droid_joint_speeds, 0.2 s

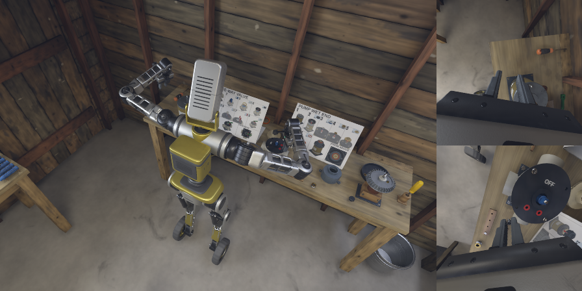R joints 51 62 -51 101 -106 97 -95, 431 -339 152, 0 0 -100, 80 61 0, 10. L joints 121 87 -105 103 -107 103 83, 380 531 313, 12 36 -93, 95 -32 0, 32. Torso joints 465. Base. Camera -701 -493 1352, 58 32 -75, 50 -86 2

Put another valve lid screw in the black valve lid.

[0.18, -0.23, -0.20, -0.05, -0.05, 0.05, -1.65, 1.00, 0.00, 0.00, 0.00, 0.00, 0.00, 0.00, 0.00, 0.71, 0.000, 0.000, 0.000, 0.00]
